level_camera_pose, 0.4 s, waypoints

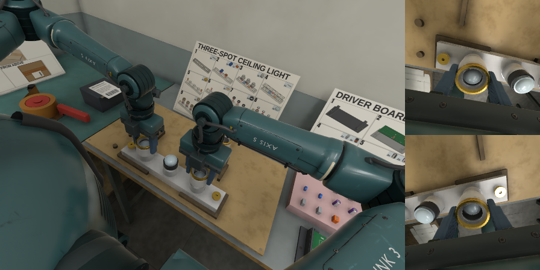R 47 417 279, 0 100 0, 87 0 -50, 53. L -117 429 376, 0 100 0, 86 0 -50, 53. Base. Camera 512, 9 70 71, 99 -13 0
R512604320500600500587500450053 L471607344500600500586500450053 B500500500

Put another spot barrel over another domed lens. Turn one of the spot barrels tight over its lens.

R512607320500600500586500449043 L471607344500600501586500449043 B499500500
